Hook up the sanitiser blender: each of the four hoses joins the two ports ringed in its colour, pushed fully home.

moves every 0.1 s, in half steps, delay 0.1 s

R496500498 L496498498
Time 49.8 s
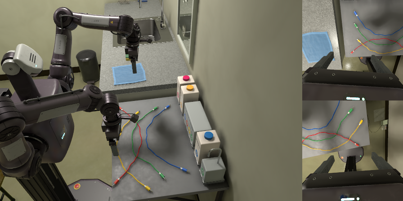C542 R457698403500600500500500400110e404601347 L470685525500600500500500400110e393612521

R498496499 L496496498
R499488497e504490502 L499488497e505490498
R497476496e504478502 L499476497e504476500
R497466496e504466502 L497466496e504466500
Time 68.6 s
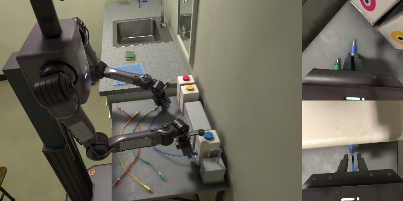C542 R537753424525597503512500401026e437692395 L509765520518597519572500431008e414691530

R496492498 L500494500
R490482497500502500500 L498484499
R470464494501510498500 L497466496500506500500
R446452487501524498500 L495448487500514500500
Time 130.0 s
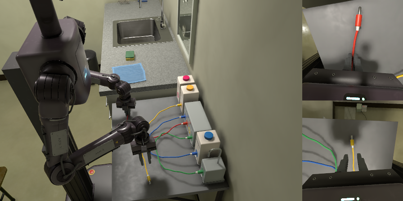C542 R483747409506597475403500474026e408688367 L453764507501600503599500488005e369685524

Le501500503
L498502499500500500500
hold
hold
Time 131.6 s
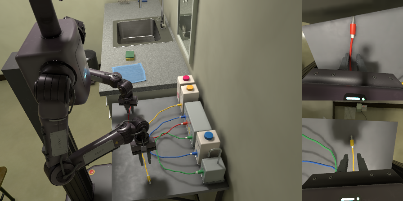C542 R483747409506597475403500474026e408688367 L456765517502599512599500487020e372685531

L504498533517500497500
L499500515507500499500
L497500505503500499500
hold
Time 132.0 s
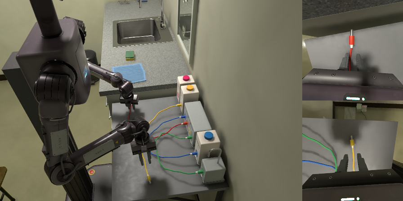C542 R483747409506597475403500474026e408688367 L457765524504597525599500486020e377682543

hold
hold
L497500510500498500493
L497500519500494500500
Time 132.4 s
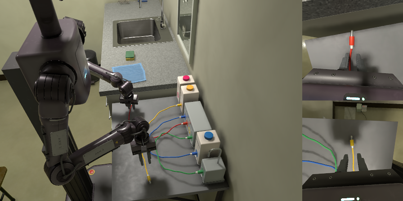C542 R483747409506597475403500474026e408688367 L457765525504597525599500486020e377682544

L496500525500494500500
L497500528500494500500
L496500525503494499500
L496500518503494499500
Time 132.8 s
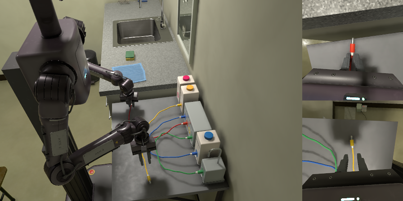C542 R483747409506597475403500474026e408688367 L457765530502597525600500490014e374682541

hold
hold
L499500502500500500500
hold
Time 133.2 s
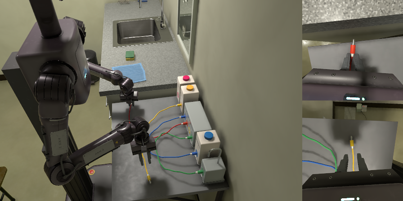C542 R483747409506597475403500474026e408688367 L456765532502597526600500493013e374682541

hold
hold
L501500498507500499500
L498500499512500499487
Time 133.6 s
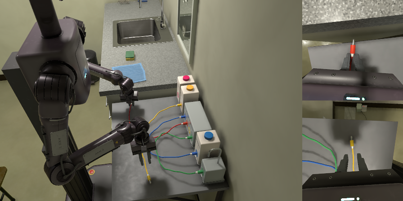C542 R483747409506597475403500474026e408688367 L456765532502596526600500493013e374682541

L496500498507500499500
hold
hold
hold
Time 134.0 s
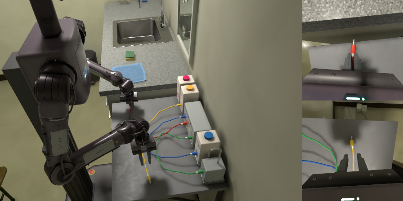C542 R483747409506597475403500474026e408688367 L456764532502595531600500493007e377680546

L498496499
L498486499500502500500
L505464498500510500500
L517446497500522500500
L541438498500542500500
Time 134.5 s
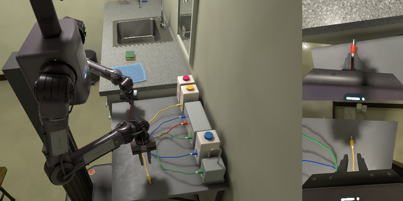C542 R483747409506597475403500474026e408688367 L457759532504595531599500488007e375680545

L568440498497558501500
L582454501497566501500
L584470502499566502500
L587482505499566502500e565532477
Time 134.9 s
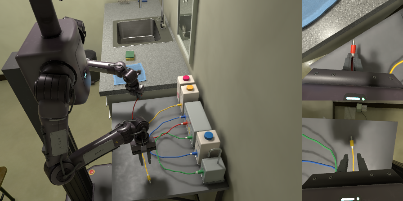C542 R483747409506597475403500474026e408688367 L472748532516596525584500446007e377684539

L587488505497566501500e577528485
L590494507497566501500e585518495
L592500508499566502500e594506509
L598508509499564502500e604492525
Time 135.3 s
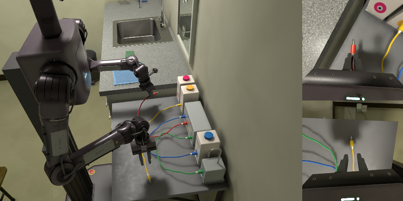C542 R483747409506597475403500474026e408689367 L492747533524596513548500412007e393690536

L599516511499558502500
L581520511499538502500
L559520507500518500500
L532516503
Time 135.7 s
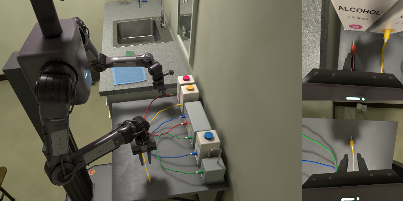C542 R483747409506597475403500474026e408688367 L512751536525597503514500401007e414687541

L513508500
L507502499
L504500500
R500500500
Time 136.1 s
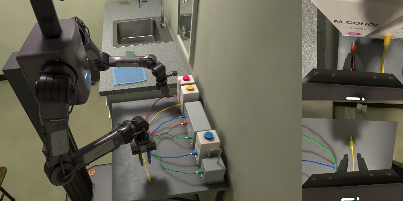C542 R483747409506597475403500474026e408688367 L516752536526597504513500401007e419686542

hold
hold
L498498499
L498498499500502500500
L504496502500504500500
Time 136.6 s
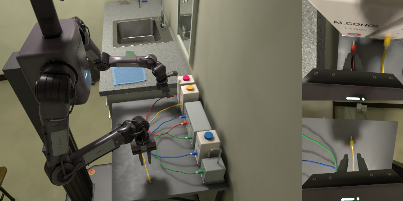C542 R483747409506597475403500474026e408688367 L516753536526597504513500401007e419686542

L509494504501506498500
L512494504
L511496501
L512498499
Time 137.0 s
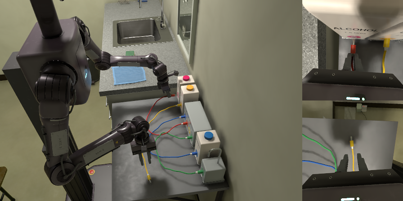C542 R483747409506597475403500474026e408688367 L518752537526596503509501400007e421685542

L513498500
L515496501498500499500
L517494502499500497500
L525494504500500496500
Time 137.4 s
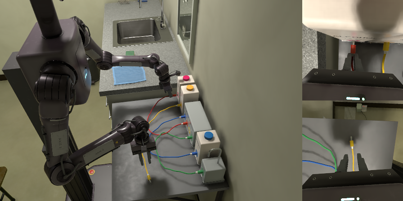C542 R483747409506597475403500474026e408688367 L521752537526597503509500400007e424684542

L531492504501498494500
L530492502501498494500
L538490503500498491500
L545490504
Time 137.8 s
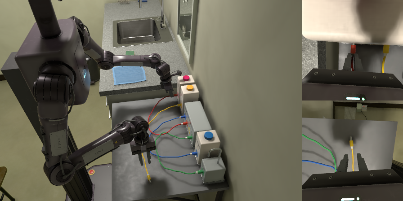C542 R482746409507597475403500474026e408689367 L522752537525597503509501400007e426683541

L542490505501500489500
L544488506
hold
L544490506499496488500
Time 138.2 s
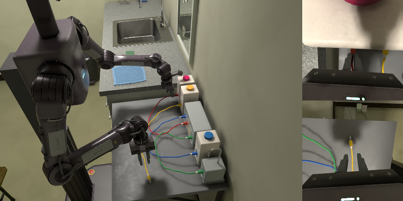C542 R482746409507597475403500474026e408689367 L524752537525597503508501400007e428683541

hold
hold
R507518499500498500500 L528492503500498491500
R507538495 L513494502499498493500
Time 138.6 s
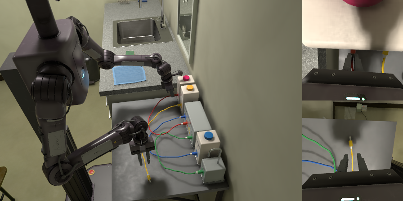C542 R482746409507597475403500474026e409689368 L524752537525597503508501400007e429683541

R506558487500498500500 L503496499498498495500
R506568483500498500500 L495496497
R504558484 L495496497499498497500
R502540487 L495496497501498498519
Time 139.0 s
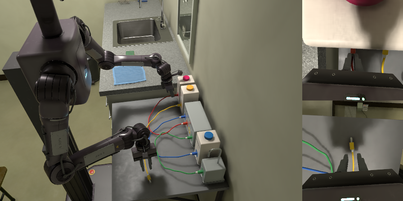C542 R484758406507596475404500473026e408689368 L524752537526597502509500400007e426684541

R497524492 L497496496
R496512496 L499496497500500500500
R496504498
hold
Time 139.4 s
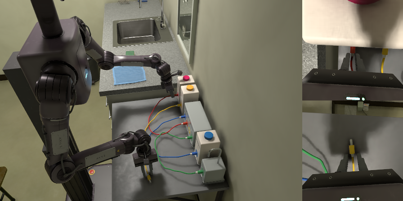C542 R484764405507597475404500473026e407689370 L523752537526596503510500400023e426684541

hold
hold
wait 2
R498500499500500500474
hold
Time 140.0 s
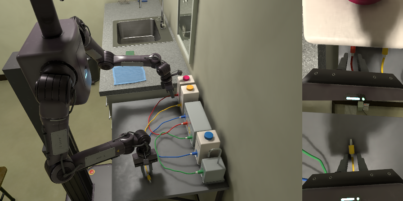C542 R484765405507597475404500473026e407689370 L523752537526596503510500400026e426684541

hold
hold
hold
hold
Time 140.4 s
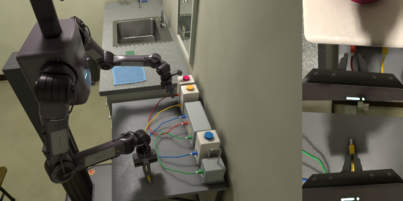C542 R484765405507597475404500473007e407689370 L523752537526596503510500400026e426684541

R501496498 L496494498
R500490500 L496486500
R500474504501494498500 L484470505
R503454513501484498500 L465448512
R514440538500468500500 L443434525
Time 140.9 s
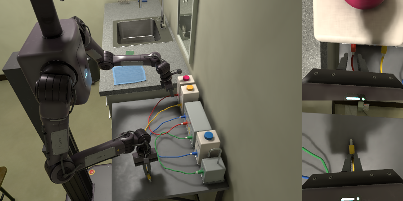C542 R485762405508597475404500471007e407689369 L522749538526596503510500400026e424684541

R530438571499450502500 L422430540e468508502
R534452575498448499500 L429440543500498500500e470484543
R526474555500462500500 L449464535e475454586
R519488538500472500500 L461482525498498504500e479452579
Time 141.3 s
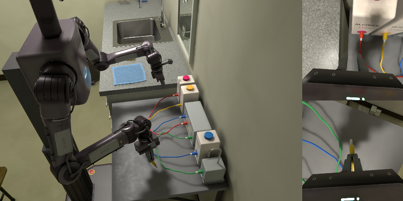C542 R490750417516596478418500442007e414690369 L508735545527596503510500401026e416685545

R515492532500476500500 L463486520e480464553
R515492528501478498500 L466480514e480470541
R513492527503478499500 L466480514e480470537
R522492542502466501500 L466488519e474470534
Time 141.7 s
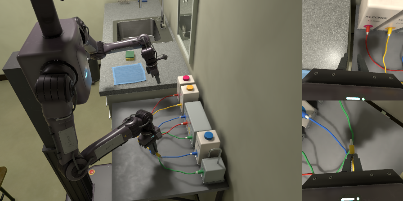C542 R494748425520596481431500428007e419691372 L501731550526597503511500401026e411676559

R538492568500448500500 L465502525500498500500e467466535
R554492585500436500500 L473510522e472470529
R563496589500432500500 L488512512e489482517
R568504587501432498500 L499510502e501492507
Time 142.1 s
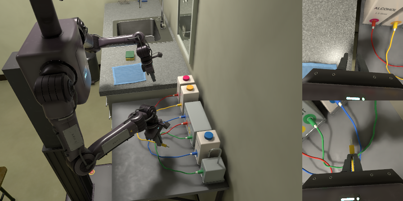C542 R502747439524596490462500408007e426692380 L494731555526597503512500401026e404669566

R576512585501434498500
R572518571503450499500
R558522549502472501500
R541520525500488500500
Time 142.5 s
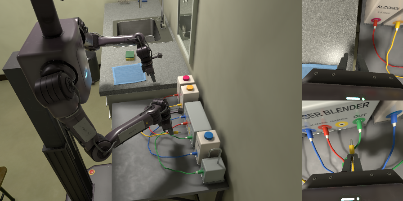C542 R517749456527596501504499400007e440691394 L494732555526597503512500401026e403668567

R522512509501496498500
R511506501
R505502498
R504500497
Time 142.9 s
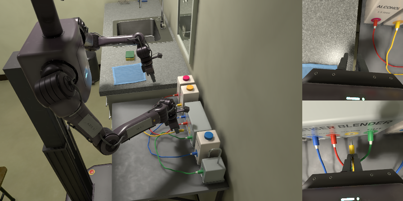C542 R525753462527596503513500401007e446689398 L494732555526597503512500401026e403668567

hold
hold
hold
hold
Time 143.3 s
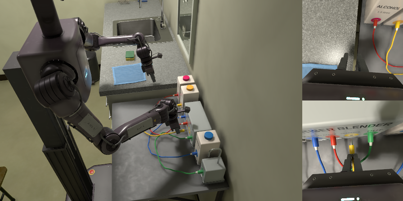C542 R526753462527596503513500401007e446689399 L494732555526597503512500401026e403668567

hold
R498498495 L497498496
L497496496
hold
hold
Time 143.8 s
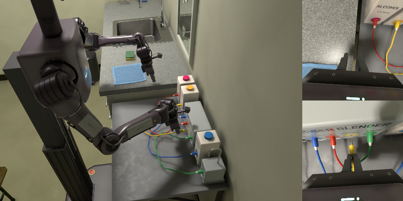C542 R526753462527596503513500401007e446689398 L494732555526597503512500401026e403668567

hold
R504496497499500502500
R508496497
R510496498501500503500
R509498500
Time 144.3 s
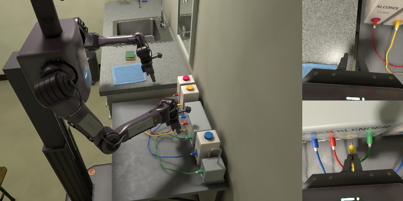C542 R527753461526597503513500401007e447688399 L494732555526597503512500401026e403668567

R511498501
R512498499
R514496498499500497500
R518494500
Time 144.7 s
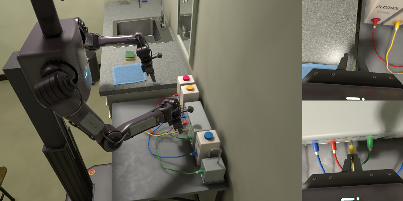C542 R529753462525597503513500401007e449687401 L494732555526597503512500401026e403668567

R526494502503502495500
R532492503
R530492502
R537490503502500492500
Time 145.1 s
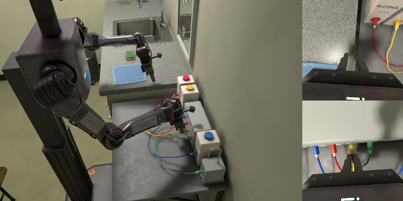C542 R531753462525597503513499401007e451686403 L494732555526597503512500401026e403668567

R545490504
R551488505504502488500
R543488503
hold
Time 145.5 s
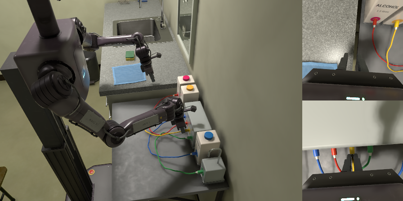C542 R533753462524597502514498401008e453685404 L493732555526596503512500401026e404668567

hold
R527492500504504491500
R512494499505504494500
R501496498504502496500
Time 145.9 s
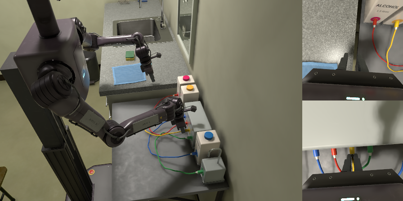C542 R533753462524597502514499401008e453685404 L493732555526596503512500401026e404668567

R495496497502500496500 L499500497
R493498496501500498500
R493498496501500498519
R495498497
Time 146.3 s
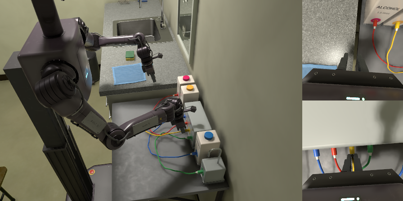C542 R533753462525597503513500401008e451686402 L495732555526597503512500401026e404668567

R496498498
hold
hold
R499498497
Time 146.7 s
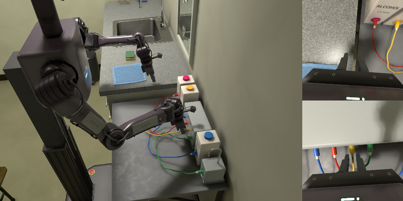C542 R532753462526597503513500401027e451686402 L494732555526597503512500401026e403668567

hold
hold
hold
hold
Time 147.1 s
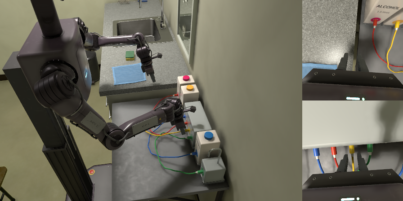C542 R533753462526597503513500401027e451686402 L494732555526597503512500401026e403668567

R495492497
R491482496
R478460496
R459440493500500500540 L498498499500500500540
